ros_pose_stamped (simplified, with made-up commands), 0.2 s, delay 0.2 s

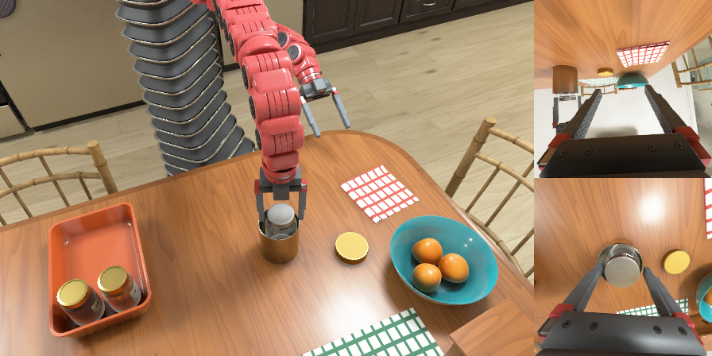R 542 -587 885, 0 0 -100, 91 41 0, 75. L 559 -264 884, 63 -61 -48, 70 72 0, 80. Camera 752 -1083 1588, -30 61 -73, 92 40 -4
right_pose: {position: {x: 0.5418, y: -0.5872, z: 0.8847}, orientation: {x: -0.542, y: -0.840, z: -0.001, w: 0.001}}
right_gripper: {position: 0.0755}
left_pose: {position: {x: 0.5589, y: -0.2636, z: 0.8838}, orientation: {x: 0.322, y: 0.797, z: -0.194, w: 0.473}}
left_gripper: {position: 0.0800}

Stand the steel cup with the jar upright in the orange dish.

right_pose: {position: {x: 0.5294, y: -0.5934, z: 0.9129}, orientation: {x: -0.542, y: -0.840, z: -0.001, w: 0.001}}
left_pose: {position: {x: 0.5587, y: -0.2636, z: 0.8839}, orientation: {x: 0.323, y: 0.797, z: -0.194, w: 0.473}}
